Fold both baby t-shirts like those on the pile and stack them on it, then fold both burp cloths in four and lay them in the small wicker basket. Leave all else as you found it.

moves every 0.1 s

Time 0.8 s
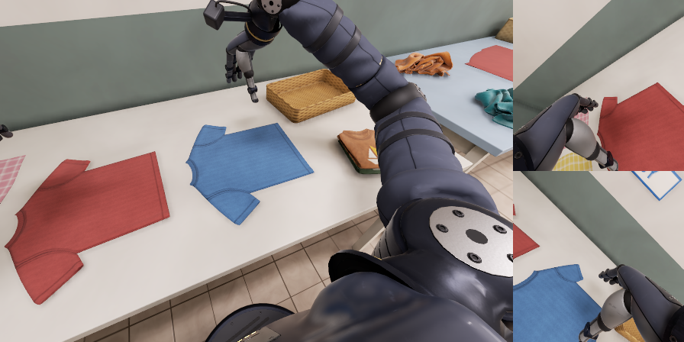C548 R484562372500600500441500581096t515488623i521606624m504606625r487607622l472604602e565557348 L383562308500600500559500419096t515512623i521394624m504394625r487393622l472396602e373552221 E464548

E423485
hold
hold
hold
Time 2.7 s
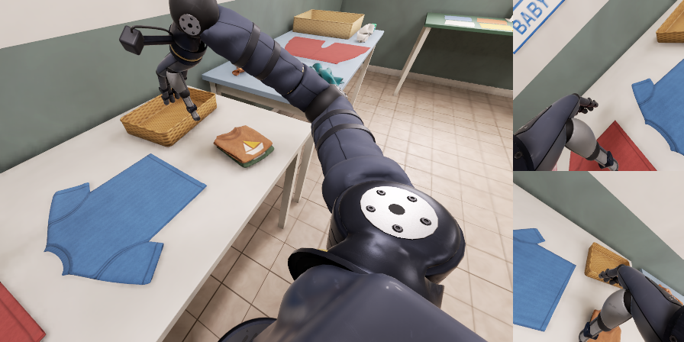C546 R456562365500600500426500567096t515488623i521606624m504606625r487607622l472604602e541558358 L370562282500600500574500433096t515512623i521394624m504394625r487393622l472396602e378552195 E452546

B500500469
B500500485
R497500498 L499500497
hold
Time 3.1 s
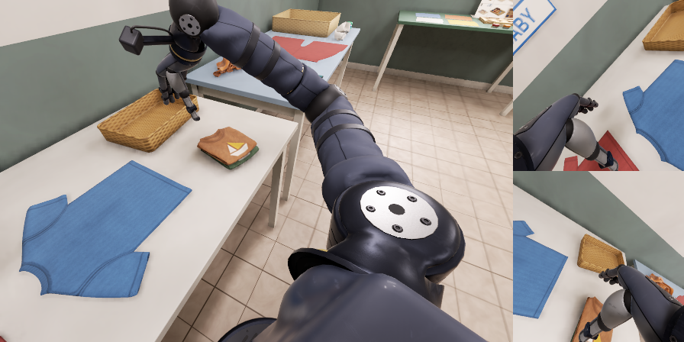C546 R455563364500600500425500567096t515488623i521606624m504606625r487607622l472604602e540558358 L370562281500600500575500433096t515512623i521394624m504394625r487393622l472396602e378552195 E452546

R499499499 L499501499
hold
R501500501
hold
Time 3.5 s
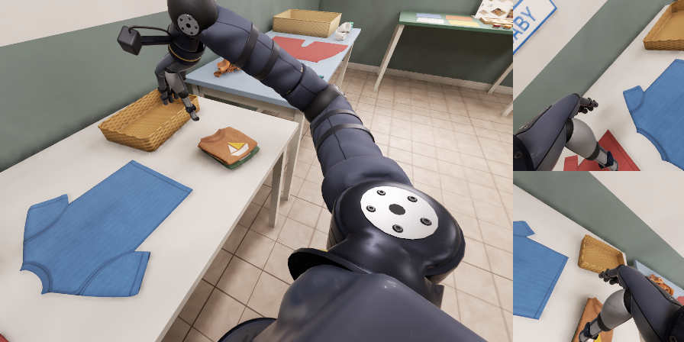C546 R455562364500600500426500567096t515488623i521606624m504606625r487607622l472604602e540558358 L370562281500600500574500433096t515512623i521394624m504394625r487393622l472396602e378553195 E452546

hold
hold
E511502
E537508
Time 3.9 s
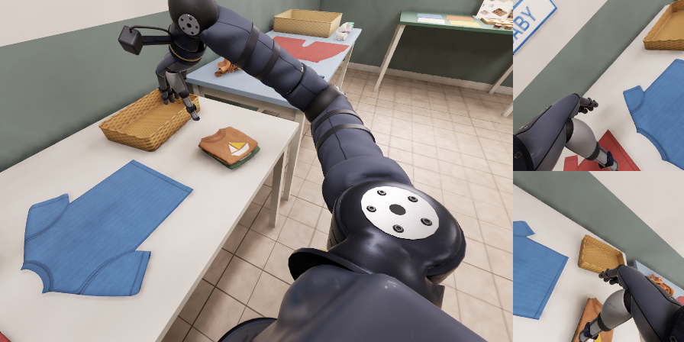C546 R457562365500600500426500567096t515488623i521606624m504606625r487607622l472604602e541558358 L371562283500600500574500433096t515512623i521394624m504394625r487393622l472396602e378553196 E453546

E571515
E601521
E618524
E617524
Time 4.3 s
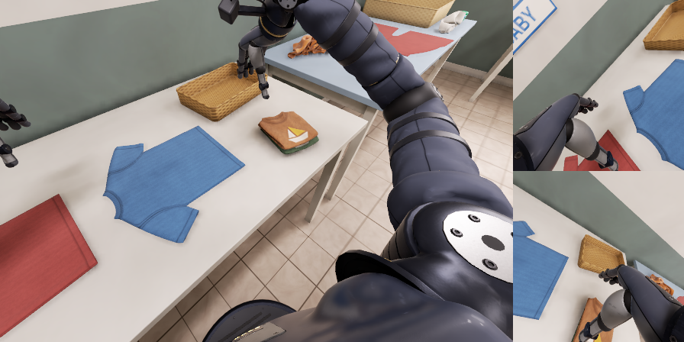C551 R509561373500600500456500590096t515488623i521606624m504606625r487607622l472604602e586557335 L399561328500600500544500410096t515512623i521394624m504394625r487393622l472396602e373551245 E474551

E599521
E566514
hold
hold
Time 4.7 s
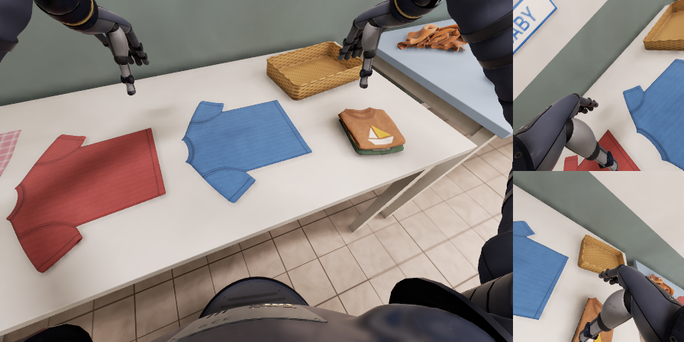C555 R557560363500600500490500599096t515488623i521606624m504606625r487607622l472604602e616555301 L439560359500600500510500401096t515512623i521394624m504394625r487393622l472396602e386550289 E494555

hold
hold
hold
hold
R496501504t500501501i500499501m500498500r500498500l500499501 L501501505t500499500i500501500m500502500r500502500l500501501
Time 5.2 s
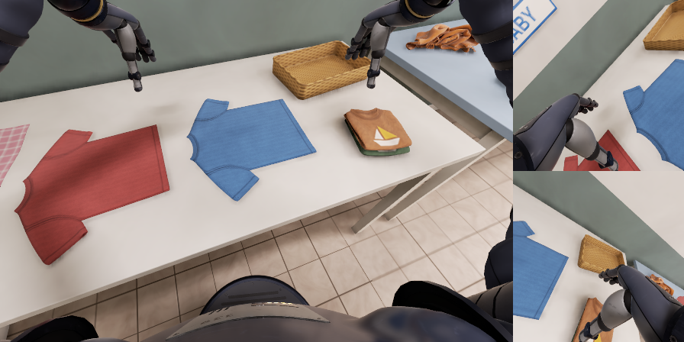C555 R559560362500600500491500600096t515488623i521606624m504606625r487607622l472604602e617555300 L440560360500600500509500400096t515512623i521394624m504394625r487393622l472396602e387550291 E495555

R491502508500499500500t500510501i500490501m500490500r500490500l500493504 L503503510500499500500t500490501i500510501m500510500r500510500l500507504
R488503512t500512501i500487501m500488500r500488500l500492504 L504505515500498500500t500488501i500513501m500512500r500512500l500508504
R487505514500498500500t500515501i500487500m500488500r500488500l501492504 L505506517t500485501i500513501m500512500r500512500l500508504
R485506515t500513500i500488500m500488500r500488500l501491503 L506507518500498500500t500487500i500512500m500512500r500512500l501508503
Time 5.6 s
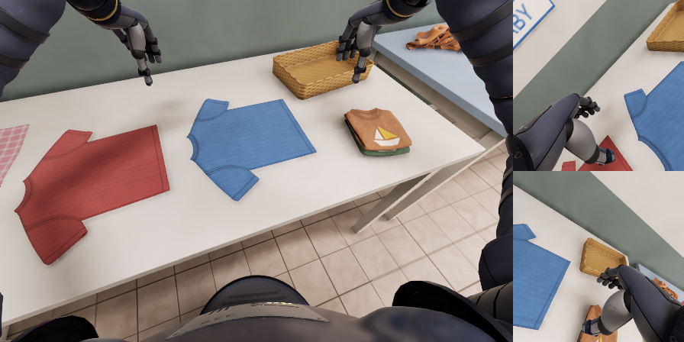C555 R553561368500600499489501599074t515503624i521590625m504593625r488593622l472595607e613556304 L442562367500600500511500401074t515497625i521409626m504407625r488407622l472405607e390550294 E495555

R484507517500498500500t500512500i500488500m500488500r500488500l500492503 L507508520t500488500i500511500m500512500r500512500l501508503
R482508519501498500500t500513500i500488500m500488500r500488500l500491502 L507509522501498500500t500488500i500510500m500512500r500512500l500509502
R481511519501498500500t500512500i500488500m500488500r500488500l500486501 L507510523501497500500t500488500i500511500m500512500r500512500l500514501
R481512520500497500500t500510500i500489500m500488500r500488500 L507512524500497500500t500490500i500512500m500512500r500512500
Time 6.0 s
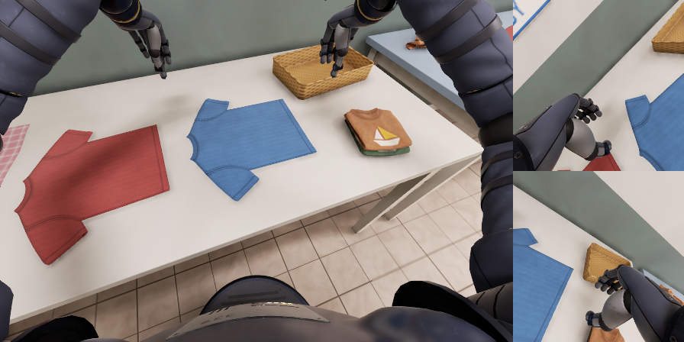C555 R545565376500600500486500599043t515518624i521575625m504577625r488577622l473580610e606557309 L446566377500600500515500401045t515482624i521423626m504423625r488423622l473420610e396551299 E495555

R481514520500497500500t500508500i500495500m500495500r500495500l500490499 L508514524500497500500t500491500i500506500m500505500r500505500l500510499
R480515521501498500500t500502500i500496500m500495500r500495500l500497500 L508516524501497500500t500498500i500505500m500505500r500505500l500503500
R480517520501497500500t500503500m500497500l500496500 L508517524501497500500t500498500m500503500r500503500l500504500
R481518520500497500500i500497500m500498500 L508518523500497500500t500498499i500504499m500502499l500503500
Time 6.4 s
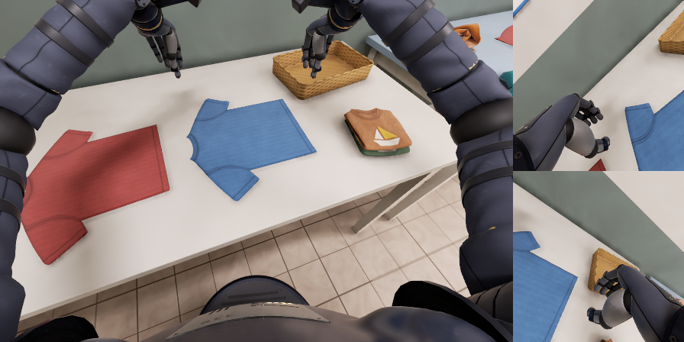C555 R537573385500600500481500598032t515523625i521569625m504570625r488571622l472573609e598559314 L449573388500600499519499402033t515477624i521430626m504430625r488429622l473426609e404553305 E495555

R482519520500497500500t501510498i500494499m500497499 L508519522501497500500t500490498i500506499m500503499
R483520519501497500500t500501500i500501500m500499500 L508520521501497500500t500498500i500501500m500501500
R483520518501497501500i500502500 L508521519500497500500t500495499i500502499m500502500e516502507
R485521516500498501500 L507521517t500504501i500497501m500499501e515504506
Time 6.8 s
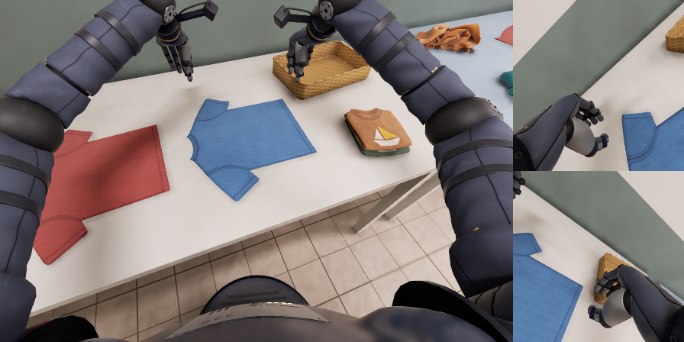C555 R529582394500600499477501597029t515526624i521569625m504569625r488570622l472572609e590561318 L453583397500600499524499403024t515472623i521434625m504431625r488430622l472428609e412555308 E495555

R487521515501498500500 L507520515501498501500e515505506
R488521515501497500500 L507521514501497500500i500497501m500499500e515508505
R489521514500497500500 L506520513501497500500e515507505
R491521512500498500500 L505520510500497500500
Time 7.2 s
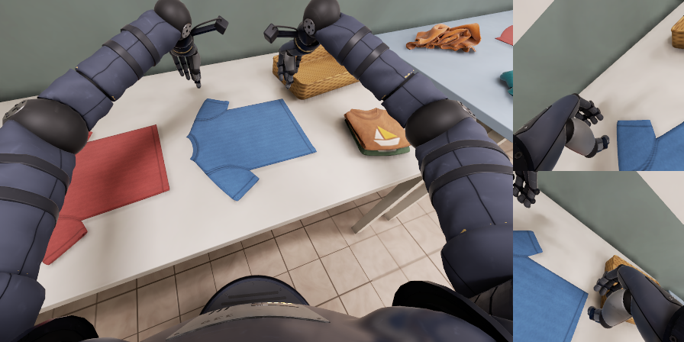C555 R524591400500600499473501596030t515525624i521569625m504569625r488570622l472572609e583564320 L455592403500600500527500404030t515475624i521431626m504430625r488430622l472428609e419558311 E495555

R492521510501498500500 L505520509500498500500
R493520508501498500500 L505520508501498500500
R494520507501498500500 L504519506501498500500
R496519506 L503518505
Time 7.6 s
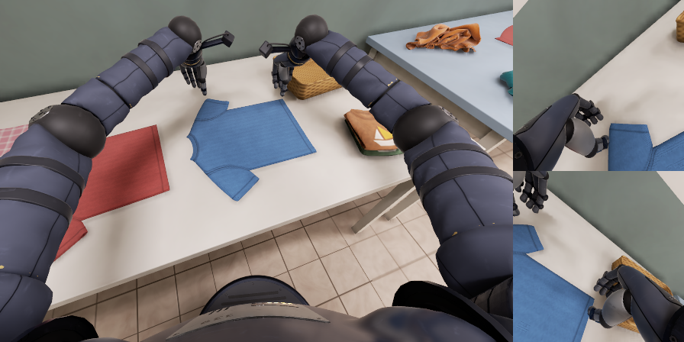C555 R521601404500600500470500595030t515525624i521569625m504569625r488570622l472572609e579568320 L457601406500600500530500405030t515475624i521430626m504430625r488430622l472428609e424561312 E495555

R496517505500499500500 L502516504500499500500
R497514504500499500500 L503513503500498500500
R498511503500499500500 L502511502
R499506502 L501506501
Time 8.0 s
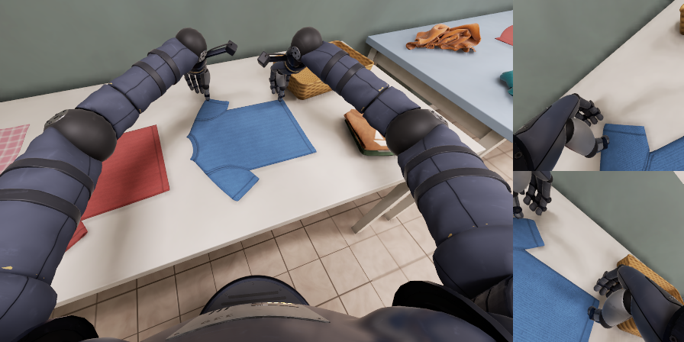C555 R520606406500600500468500595030t515525624i521569625m504569625r488570622l472572609e577570320 L458606407500600500532500405030t515475624i521430626m504430625r488430622l472428609e428564312 E495555

hold
hold
hold
R500501500 L500501500
R499503500 L500503500
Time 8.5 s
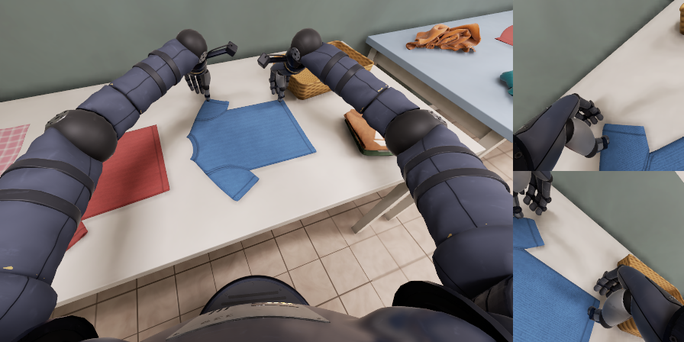C555 R520607406500600500469500595030t515525624i521569625m504569625r488570622l472572609e577570321 L458607407500600500532500405030t515475624i521430626m504430625r488430622l472428609e428564313 E495555

R498505499 L500505501
R498505499 L500506501
R499506500e498507498 L500506501
R499507500 L499507501
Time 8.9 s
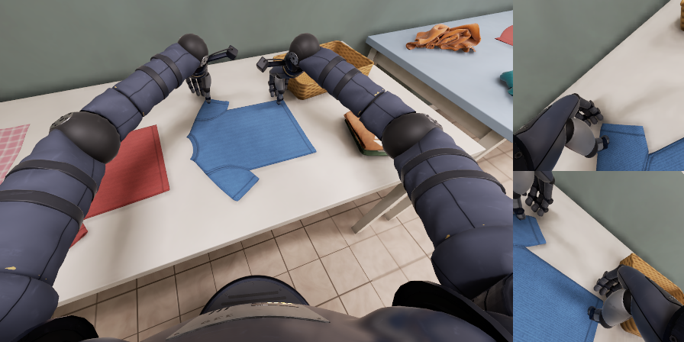C555 R519610406500600500468500595030t515525624i521569625m504569625r488570622l472572609e576572320 L458609408500600500532500405030t515475624i521430626m504430625r488430622l472428609e429565312 E495555

R498507500 L499507501
R498506500 L500506501
R499504500 L500504501
R500503500 L500503500
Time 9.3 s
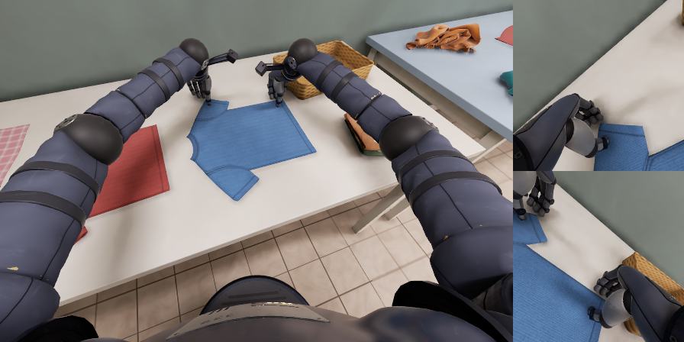C555 R518612406500600500469500595030t515525624i521569625m504569625r488570622l472572609e575573320 L458612408500600500532500405030t515476624i521430626m504430625r488430622l472428609e429566312 E495555

L500502500
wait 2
Rt500499500
hold
R500501499t500505500i500496500m500495500r500495500l500495500 Lt500495500i500507499m500504500r500505500l500505500
R500501498 L501502499
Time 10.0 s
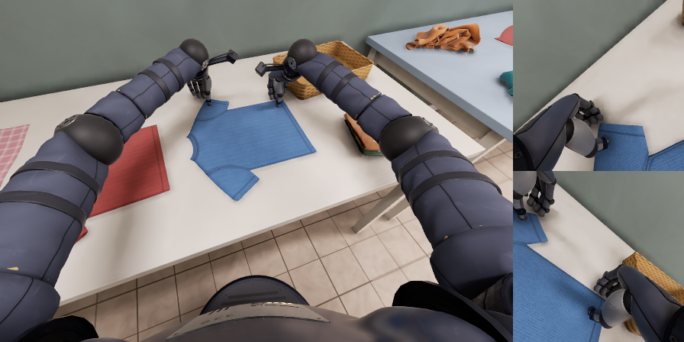C555 R518612406500600500468500595028t515526624i521569625m504568625r488569622l472571609e575573320 L458612409500600500532500405029t515475624i521432626m504431625r488431622l472429609e430566313 E495555

R501501498i500495500m500495500r500494500l500495500 L501502498t500495500i500506500m500504500r500505500l500505500
R501501498t500505500i500495500m500495500r500495500l500495500 L500502497t500495500i500504500m500504500r500505500l500505500
Ri500495500m500495500r500495500l500494500 L500502498i500504500m500504500r500505500l500505500
R500502499t500504500i500495500m500495500r500494500l500494500 L500502498t500496500i500505500m500504500r500505500l500505500
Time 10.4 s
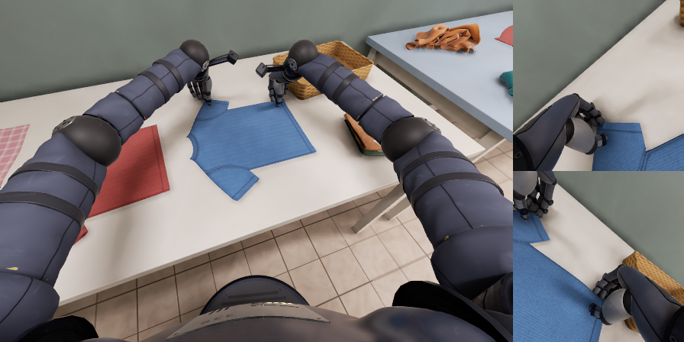C555 R519612405500600500469500595016t515531625i521562625m504561626r488562622l472563609e576574320 L459612408500600500532500405017t515469624i521439625m504437625r488438622l472436609e428567312 E495555

R501502498t500505500i500495500m500495500r500494500l500494500 L500502498t500495500i500504500m500505500r500505500l500505500
R501502498t501505500i500495500m500495500r500494500l500494500 L500502498i500505500r500505500l500505500
R501502498t500505500i500495500m500494500r500494500l500494500 L500502498t500495500i500505500m500505500r500505500l500505500
R501502498t500505500i500495500m500494500r500494500l500494500 L500502498t500495500i500505500m500505500r500505500l500505500
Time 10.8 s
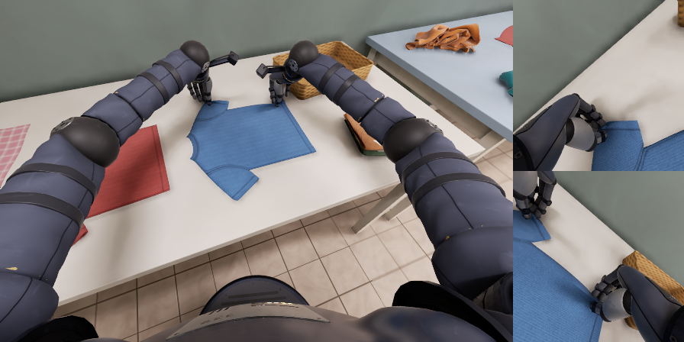C555 R519612404500600500468500595005t515536625i521556626m504555626r488554622l472556610e577574319 L459612406500600500532500405006t515464624i521445626m504442625r488444622l472443609e427567312 E495555

Rt500505500i500494500m500494500r500494500l501494500 L500502499t500495500i500506500m500505500r500505500l500505500
R500502500t500506500i500494500m500494500r500494499l501495500 Lt500495500i500506499m500505500r500506500l500505500
Rt500507499i500493498m500494499 Lt500494500i500506499m500505500r500506500l501505500
Rt500508499 Lt500492499m500505500
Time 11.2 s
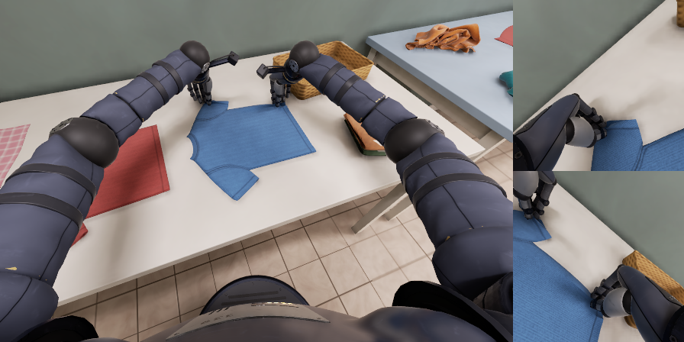C555 R519612404500600500468500595000t515538626i521551626m504550627r487547621l473549610e578574319 L459612406500600500532500405000t515462625i522448626m504448626r487451622l472449609e427567312 E495555

Rt501516495i499491497m500494497 Lt500497499m500505500
Rt503529488i498485494m501491495 Lt501484494i499510496m500504498l500501500
Rt505539480i497480490m502487493 Lt503471487i498516493m501507495
Lt505461480i497521490m501509494
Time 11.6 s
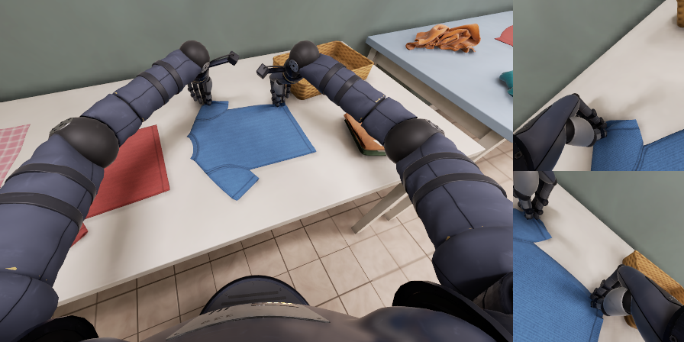C555 R519612404500600500468500595000t514540625i521550626m503549627r487547621l473549610e578574319 L459612406500600500532500405000t515462626i521450625m504451625r488453622l473451609e427567312 E495555

Rm502488493
Lt506461481
hold
hold
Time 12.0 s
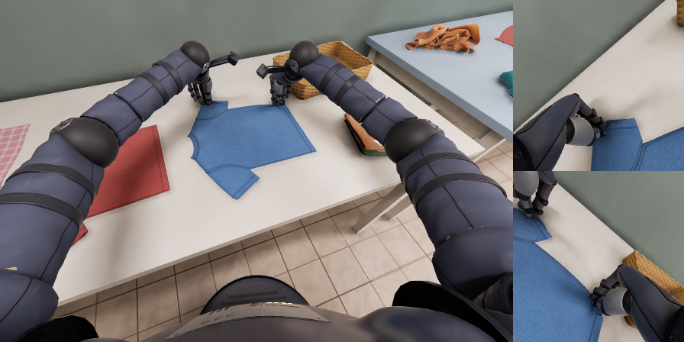C555 R519612404500600500468500595000t514542625i522549625m506550627r487547621l473549610e578574319 L459612406500600500532500405000t514460625i521450626m504449626r488453622l472451609e427567312 E495555

hold
hold
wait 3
R500500500501500501500 L500495499501501501500
R500498499503500501500 L500487498503500501500
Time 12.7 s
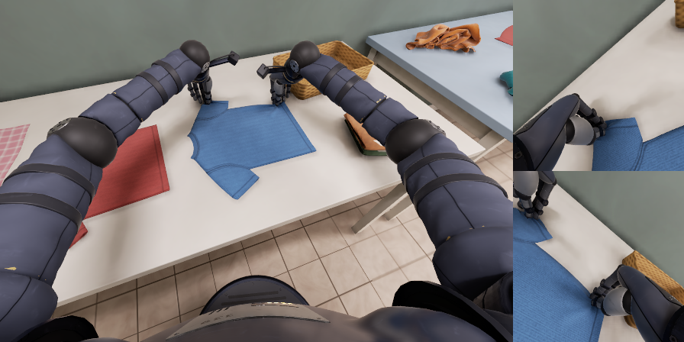C555 R519612403500600501469499595000t515542625i522549625m506551627r487547621l473549610e578574319 L459610406500600501531501405000t513459625i521450625m504449626r488453622l472451609e426567312 E495555

R501496499504500501500 L501483496504500501500
R501494498504500501500 L502482493504500501500e488494498
R501494497503500502500 L503483491503500502500e489492498
R501494496503500502500 L503484489503500501500
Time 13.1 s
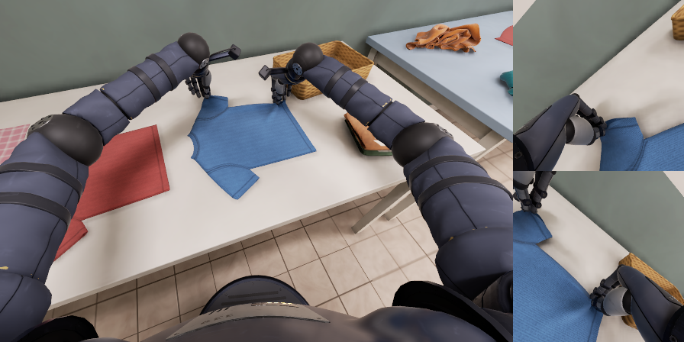C555 R520609402498600507469493595000t515542625i522549625m506551627r487547621l473549610e582575318 L460603403498600507531507405000t513459625i521450625m504449626r488453622l472451609e421565311 E495555

R501495496504500501500 L504485488503500501500
R501495496504500501500 L504486486503500501500
R502496495503500501500 L505487484504500501500
R502496495503500501500 L506488483504500501500
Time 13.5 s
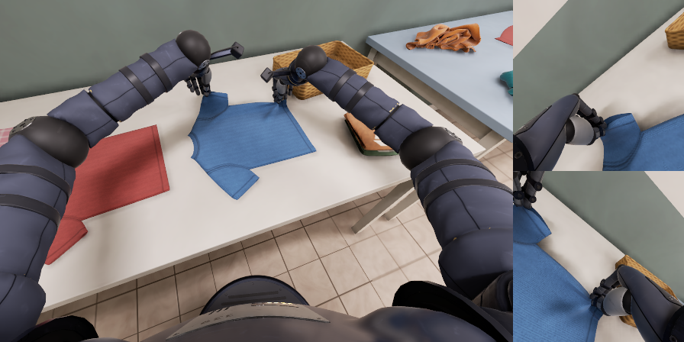C555 R520607401496599512469487594000t515542625i522549625m506551627r487547621l473549610e586576316 L462597396496599513531514406000t513459625i521450625m504449626r488453622l472451609e416564309 E495555

R501496495503500501500 L507490481503500501500
R502496494504500502500 L506491480503500501500
R502497494504500502500 L506492480503500501500
R502497494503500501500 L507493479503500501500
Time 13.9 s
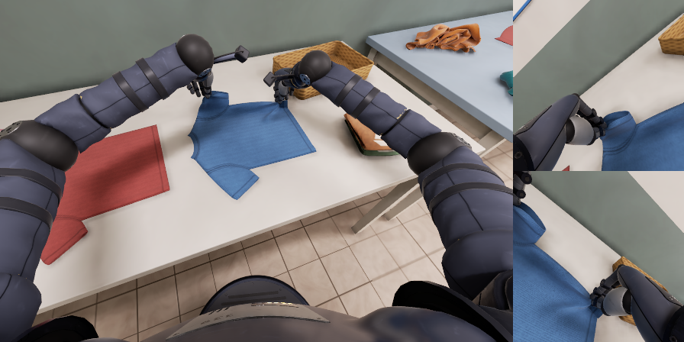C555 R521606398494598518469481593000t515542625i522549625m506551627r487547621l473549610e590577314 L465593388495598518531519407000t513459625i521450625m504449626r488453622l472451609e412565307 E495555

R502497494503500501500 L508496478503500501500e493499497
R502498494503500501500 L507498479502500502500
R501499496 L504498487501500501500
hold
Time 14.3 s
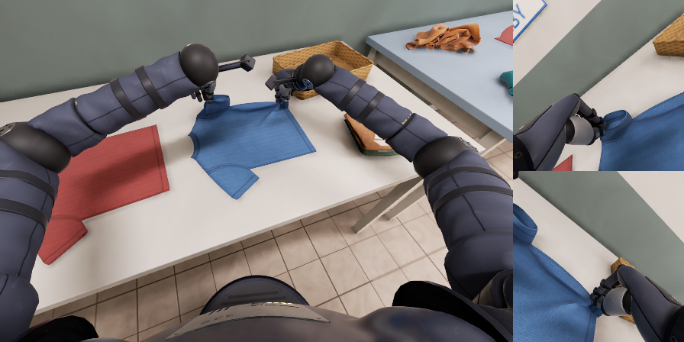C555 R521605397493597521469478593000t515542625i522549625m506551627r487547621l473549610e592578312 L467591381493597522531523408000t513459625i521450625m504449626r488453622l472451609e409565306 E495555

R500501500500500500500
hold
hold
hold
hold
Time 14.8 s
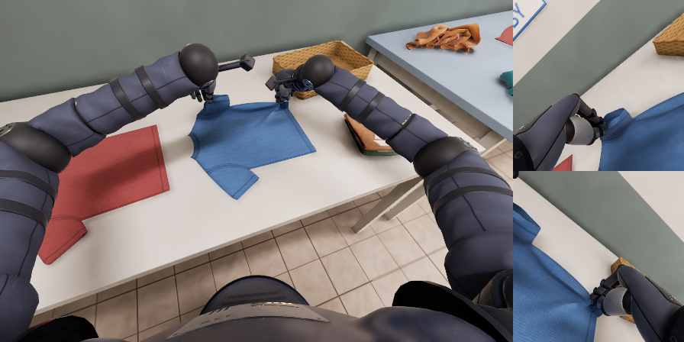C555 R521605397493597521469478593000t515542625i522549625m506551627r487547621l473549610e592578312 L467592381493597521531522407000t513459625i521450625m504449626r488453622l472451609e409565306 E495555

hold
hold
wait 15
R501499497502500501500 L504500490502500501500
R502499494503500501500 L507501480503500501500
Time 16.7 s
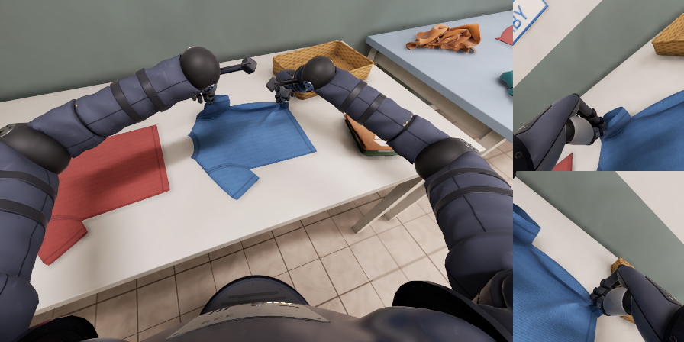C555 R522605396492597523470476592000t515542625i522549625m506551627r487547621l473549610e593579311 L468592378492597523530524408000t513459625i521450625m504449626r488453622l472451609e409565306 E495555

R503500493504500501500 L507502477504500501500
R502500494504500501500 L507503478504500501500
R501501494503500501500 L507505479503500501500
R502501494503500501500 L507507480503500501500
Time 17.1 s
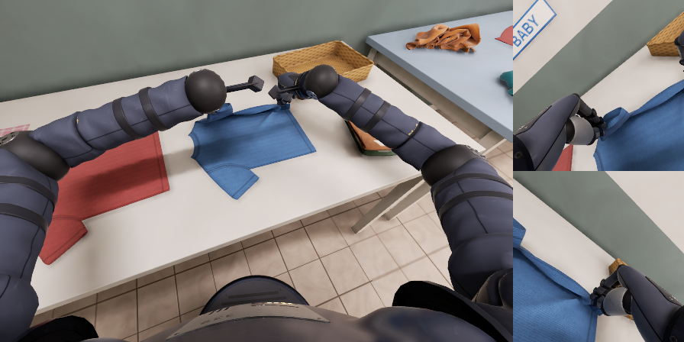C555 R522605393491596528470471591000t515542625i522549625m506551627r487547621l473549610e597581309 L471593368491595528530530409000t513459625i521450625m504449626r488453622l472451609e408568304 E495555

R502502495504500502500 L506509481503500502500e500504499
R502503495504500502500 L506510483503500502500e499503499
R502503495503500501500 L505511484503500501500
R501503495503500501500 L505513485503500501500
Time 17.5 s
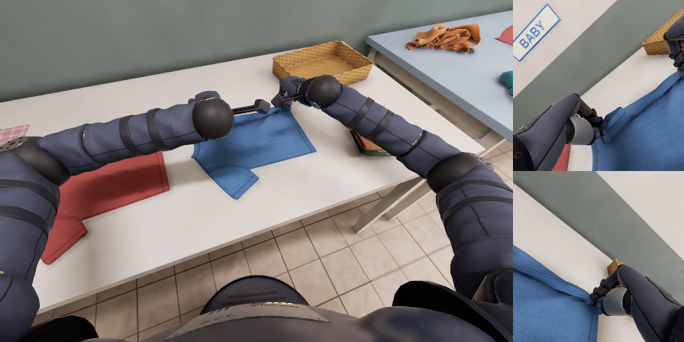C555 R523606391489594533471465589000t515542625i522549625m506551627r487547621l473549610e599583306 L474598361489594533529535411000t513459625i521450625m504449626r488453622l472451609e408570304 E495555

R501504496504500501500 L504514487503500501500
R501504497504500501500 L504514489503500501500
R501505497503500501500 L504515491503500501500
R501505498503500501500 L503516492503500501500
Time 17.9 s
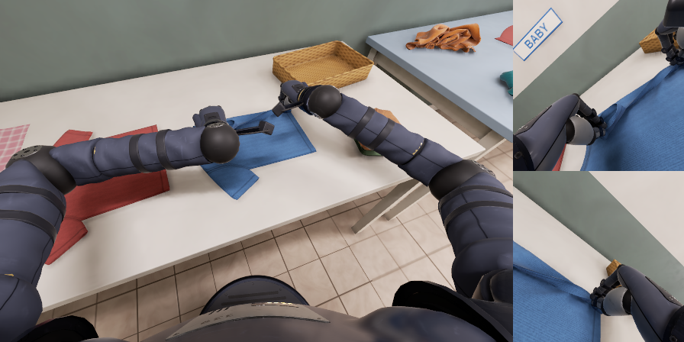C555 R524608390488592538471460587000t515542625i522549625m506551627r487547621l473549610e601585303 L475605357488592538529540413000t513459625i521450625m504449626r488453622l472451609e408575303 E495555

R500506498503500501500 L501517495503500501500
R500505498503500501500 L501516497503500502500
R500503499502500501500 L500510498502500501500
L500503499501500500500
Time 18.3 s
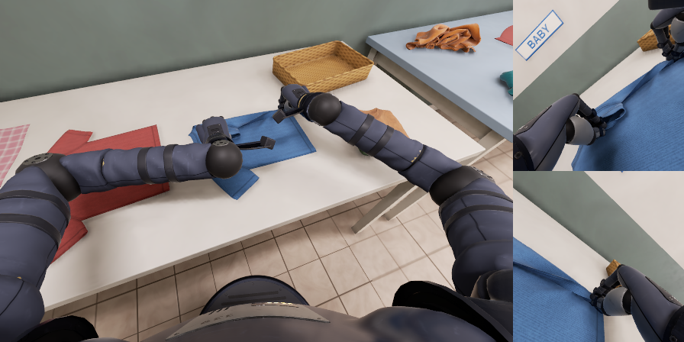C555 R524610390486590541472457586000t515542625i522549625m506551627r487547621l473549610e602588301 L475610355486590541528544414000t513459625i521450625m504449626r488453622l472451609e409579301 E495555

hold
hold
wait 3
R501500498 L501500498499500500500e500496502
R502500496499500499500 L501500496498500499500
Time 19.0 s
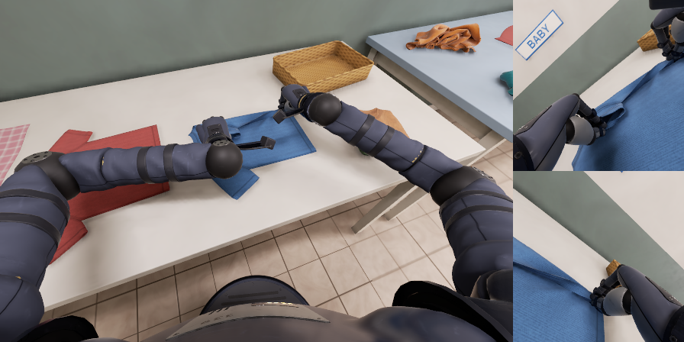C555 R524610389487590541472457586000t515542625i522549625m506551627r487547621l473549610e602588301 L476610355487590541528543414000t513459625i521450625m504449626r488453622l472451609e409578302 E495555

R502500495498500499500 L502500494498500499500
R501500495498500499500 L502500494498500499500
hold
L500500499
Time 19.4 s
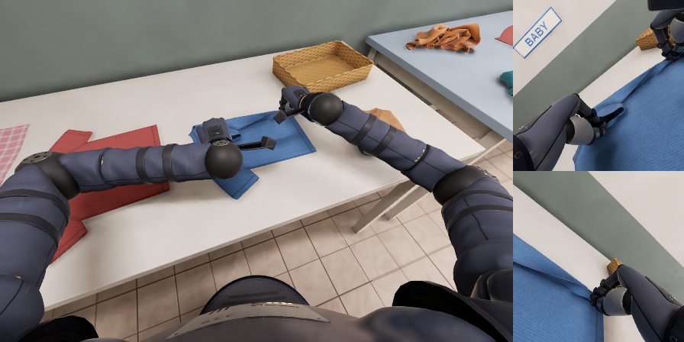C555 R524610387488591539471459587000t515542625i522549625m506551627r487547621l473549610e603587301 L476610353488591539528541413000t513459625i521450625m504449626r488453622l472451609e409578302 E495555

hold
hold
hold
R501500499498500500500t505534482i497482491r500501500 L500500499498500500500t506465482
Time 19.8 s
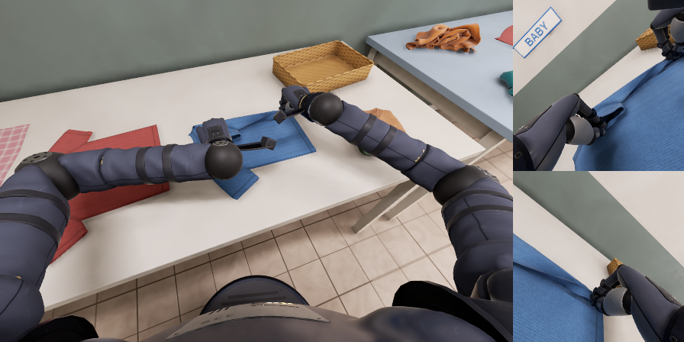C555 R524610387488591539471459587000t515542625i522549625m506551627r487547621l473549610e603587301 L476610353488591538528540413000t513459625i521450625m504449626r488453622l472451609e409578302 E495555

R501500498496500499500t503524489i498489495m499493495r500505501l499504500 L501499498496500499500t505475488i498512494m500505496r500495500l499496500
R501499498495500498500t501503497i500505500m498507499r499513501l499509501 L501499498496500499500t503496497i499496499m500494499r500491500l499490501
R500499497496500499500t501488500i499514501m498513499r500515500l499516501 L501499498496500499500t502511499i500486500m500487500r499480502l499484500
R500499497496500499500t501485500i499515501m499515500l500515500 L501499498495500498500t504514500i501485500m500488500r500485501l500488500
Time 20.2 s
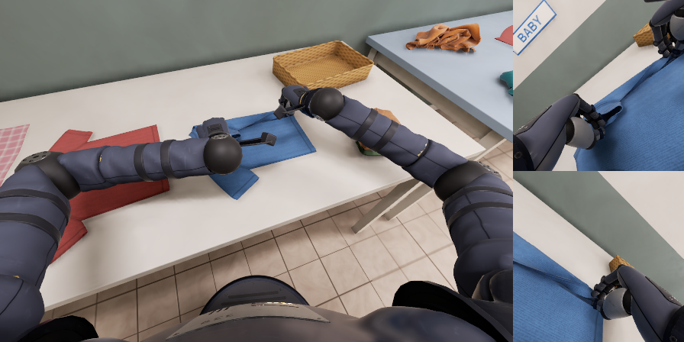C555 R525610386489594532471466589006t515538624i522558626m504560626r487560622l472561611e603585302 L477610352489594532529534411007t514463624i521442625m504440625r487439623l471439610e409578302 E495555

R501499498496500498500t501484501i498513499m499510499r501508500l501508499 L501499497495500498500t503515501i501486500r500491499l501494499
R501499498496500498500t500493500i499505499m500503499l501504499 L500499497496500499500t501506501i500495500l501495500
R500499498495500499500t500499500 L500499498496500499500t500501500
R501499498495500499500i500499500 L500499498496500499500i500502500l500497500
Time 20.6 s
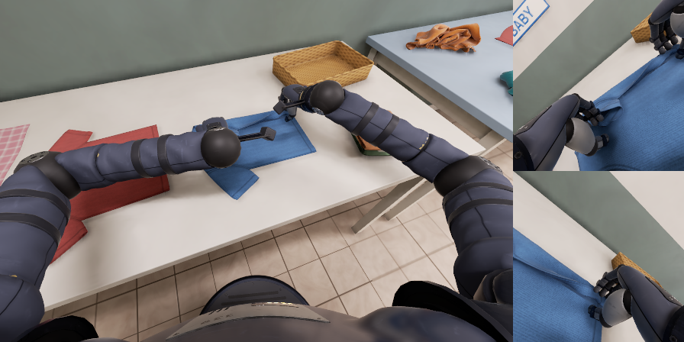C555 R525610385492596526470473592024t515528624i521566625m504566625r488566622l473567609e602583304 L477609350491596526530527409024t516472624i521433625m504434626r487434621l472432610e409578302 E495555

R501500498496500499500 L501499498496500499500
R500500499498500499500
hold
hold
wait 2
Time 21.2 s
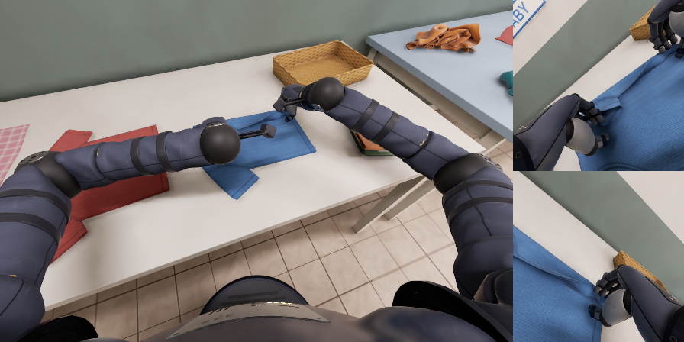C555 R525610384493597523470476592023t515528624i521566625m504566625r488566622l473568609e602582305 L477609350492597523530525408023t516472624i521435625m504434626r487434621l472432609e409578302 E495555

R500500499498500500500t500499500i500501500m500501500r500501500l500501500 L500500499498500499500t499503500i500497500m500498500r500497500l500498500
R501499498496500499500 L500500498496500498500
R501499497495500498500 L500500498495500498500i500498500r500498500
R501500497494500498500 L501500497494500498500
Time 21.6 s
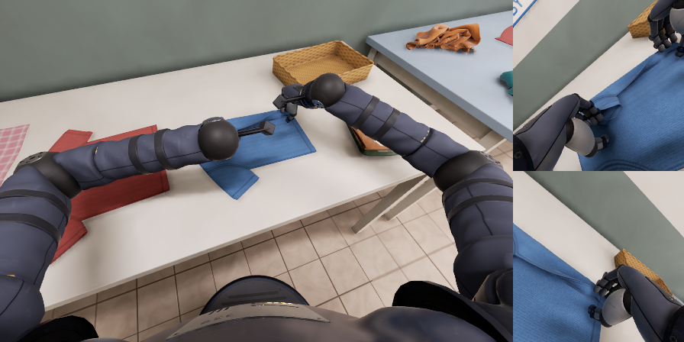C555 R526610384494598518469481593024t515527624i521566625m504566625r488567622l472568609e601581306 L478609349494598518531519407028t515474624i521432625m504432626r487432621l472430609e409578302 E495555

R501500497494500498500 L501500496493500498500
R501499496493500498500 L501499496493500498500
R502499494493500497500 L502499495494500498500
R502499494494500497500 L502499494494500498500
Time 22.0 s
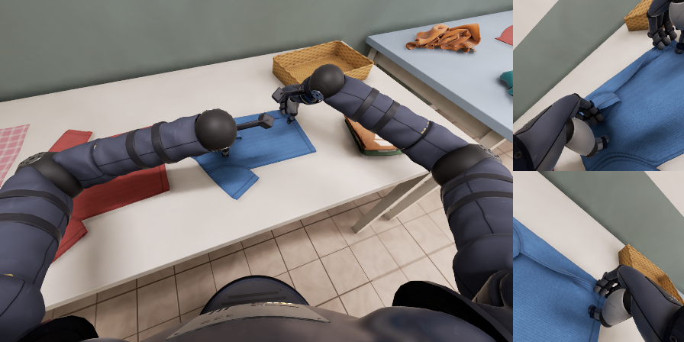C555 R526609381497600508469491595024t515527624i521566625m504567625r488567622l472568609e600578308 L478609347497600508531509405028t515475624i521432625m504432626r487432621l472430609e410578302 E495555

R502499493494500498500 L502500493494500498500
R502499492494500498500 L503500493494500498500e501496502
R503498492494500498500 L503498492494500498500e501493503
R503498491495500499500 L503496490495500499500e500493503
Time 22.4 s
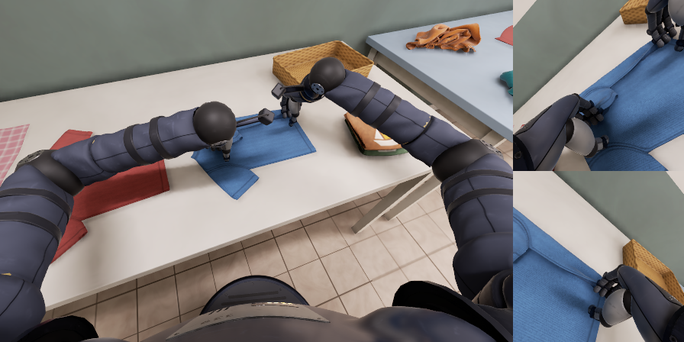C555 R528609378501600499469501595024t515527624i521566625m504567625r488567622l472568609e599577309 L480609343500600499531499405028t515475624i521432625m504432626r487432621l472430609e410577303 E495555

R504497489496500499500 L504495488497500499500e500489504
R504496488 L504495487498500499500e499486504
R505492486 L504491485e500482505
R506489483 L505488483e501480506
